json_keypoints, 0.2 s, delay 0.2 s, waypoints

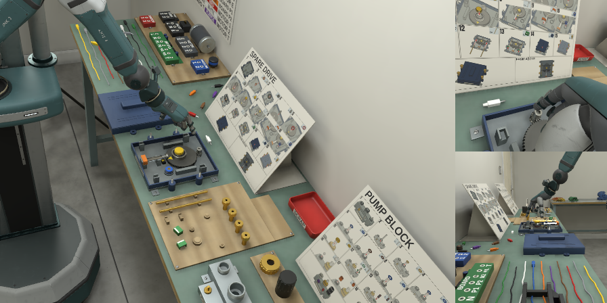R 223 536 91, -29 22 -93, 73 67 -7, 72, tips 15 -12 123, 16 105 124, 6 44 74. Base. Camera 1369 83 1109, -65 37 -67, 39 91 12
{"arm": {"points": [257.5, 509.8, 203.2, 188.9, 504.7, 94.7, 256.4, 566.6, 88.0], "thumb": [15.4, -12.3, 123.0], "index": [15.5, 105.3, 123.8], "middle": [6.3, 43.7, 74.1]}, "base": [0.0, 0.0, 0.000]}

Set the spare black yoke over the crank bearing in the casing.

{"arm": {"points": [255.8, 510.2, 202.8, 187.7, 505.3, 94.1, 254.7, 566.8, 87.6], "thumb": [15.7, -12.1, 122.5], "index": [15.6, 105.5, 123.7], "middle": [6.3, 43.9, 72.6]}, "base": [-8.5, -0.2, 0.042]}
